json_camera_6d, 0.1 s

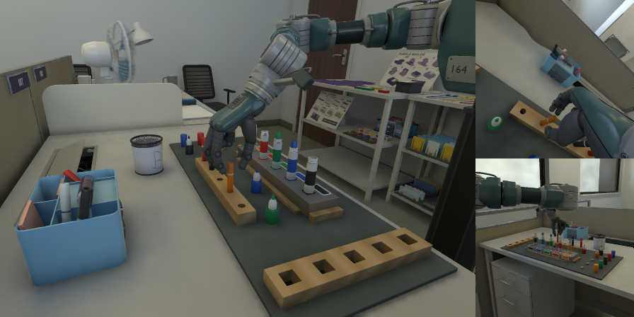R -12 12 550, -3 93 36, -92 11 -38, 29, tips 15 25 124, 23 68 126, 6 69 125, -10 40 66, -21 39 59. Base. Camera 304, 3 -93 -36
{"arm": {"position": [-0.012, 0.012, 0.550], "rotation": [0.391, 0.340, -0.855, -0.920, 0.112, -0.376], "gripper": 0.029, "thumb": [0.015, 0.025, 0.124], "index": [0.023, 0.068, 0.126], "middle": [0.006, 0.069, 0.125], "ring": [-0.010, 0.040, 0.066], "little": [-0.021, 0.039, 0.059]}, "base": [0.000, 0.000, 0.000]}

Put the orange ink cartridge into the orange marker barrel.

{"arm": {"position": [-0.012, 0.012, 0.550], "rotation": [0.391, 0.340, -0.855, -0.920, 0.112, -0.376], "gripper": 0.019, "thumb": [0.015, 0.032, 0.124], "index": [0.022, 0.064, 0.125], "middle": [0.004, 0.064, 0.123], "ring": [-0.010, 0.040, 0.065], "little": [-0.021, 0.039, 0.059]}, "base": [0.000, 0.000, 0.000]}
